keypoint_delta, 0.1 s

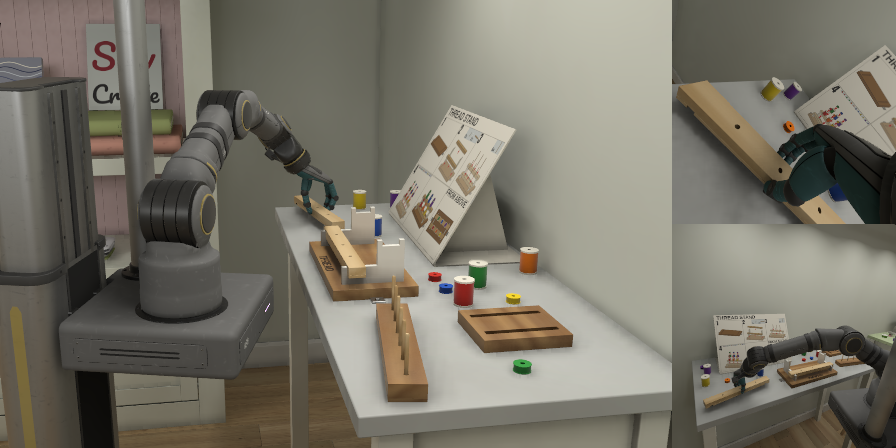R -41 432 1748, 0 100 0, 94 0 33, 25, tips 12 20 104, 20 58 105, 6 58 105. Base. Camera 465, 0 26 97, 100 0 0

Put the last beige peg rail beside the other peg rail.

R513443468510499505482500494t501517496i499491497m500492497 B500500500
